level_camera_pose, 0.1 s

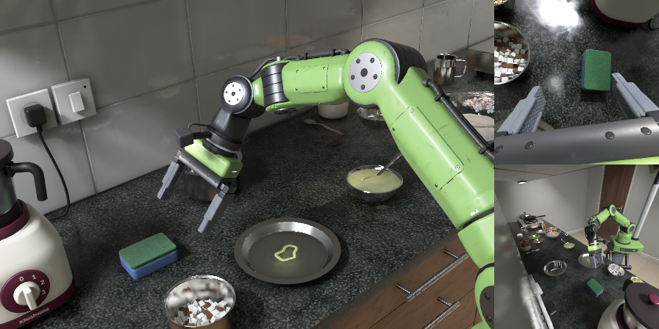R -142 516 787, -52 83 -21, -72 -30 63, 94. Camera 1508, -3 48 88, 100 7 0
R464629447448583479428470563094

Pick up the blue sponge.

R457634453440577478450485585094
